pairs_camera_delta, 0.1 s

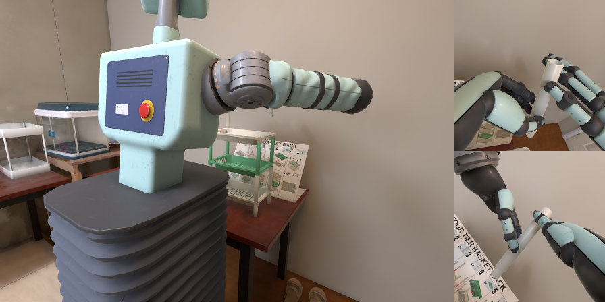R 214 -201 982, 12 75 65, 27 -65 71, 25, tips 47 87 63, 23 121 81, 4 129 85. L 198 -207 1009, 70 50 -51, -54 -10 -84, 12, tips 12 -25 104, 20 -50 105, 5 -49 105. Base. Camera 1109, 2 -97 -24

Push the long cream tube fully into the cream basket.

R: position x=+0 y=+0 z=+0 grip=-1 thumb thumb_x=+0 thumb_y=+0 thumb_z=-1 index index_x=+0 index_y=-1 index_z=+1 | L: position x=+13 y=+34 z=-17 rotation rx=-4.0 ry=+2.0 rz=-1.2 grip=-12 thumb thumb_x=+1 thumb_y=-10 thumb_z=-3 index index_x=-1 index_y=+5 index_z=-2 middle middle_x=+0 middle_y=+4 middle_z=-2 | base forward=+0 left=+0 turn_left=+0.0
